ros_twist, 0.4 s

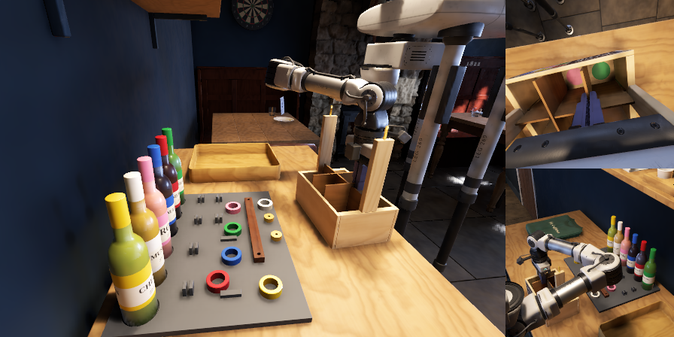R 465 331 126, 1 0 -100, -3 100 0, 3. Base. Camera 847 864 427, -17 -90 -40, -98 18 2

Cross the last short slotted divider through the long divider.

twist: {linear: {x: 0.000, y: 0.000, z: -0.014}, angular: {x: 0.00, y: 0.00, z: -0.01}}
gripper: {position: 0.018}
cmd_vel: {linear: {x: 0.000, y: 0.000}, angular: {z: 0.000}}
